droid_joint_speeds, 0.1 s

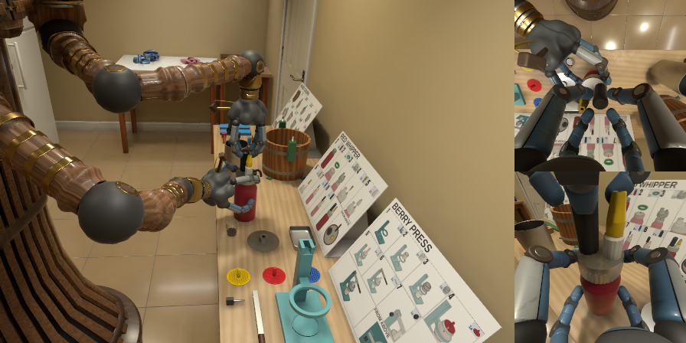R joints 27 71 -123 107 151 40 59, 670 176 128, 62 71 -32, 38 -63 -67, 95, tips 0 -58 178, 58 2 178, 5 57 178, -55 -6 177. L joints -54 84 89 105 -85 -93 -87, 670 199 260, 0 0 -100, -81 58 0, 42, tips 0 31 179, 31 0 179, 0 -31 179, -31 0 179. Torso joints 394. Base. Camera 725 -922 783, -1 88 -47, 100 4 6

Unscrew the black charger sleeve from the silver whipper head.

[0.00, 0.00, 0.00, 0.00, 0.00, 0.00, 0.00, 0.59, 0.000, 0.000, 0.000, 0.000, 0.000, 0.000, 0.000, 0.000, 0.000, 0.000, 0.000, 0.000, 0.00, -0.02, 0.01, 0.00, 0.02, 0.01, -0.01, 0.79, 0.000, 0.000, 0.000, 0.000, 0.000, 0.000, 0.000, 0.000, 0.000, 0.000, 0.000, 0.000, 0.000, 0.000, 0.000, 0.00]
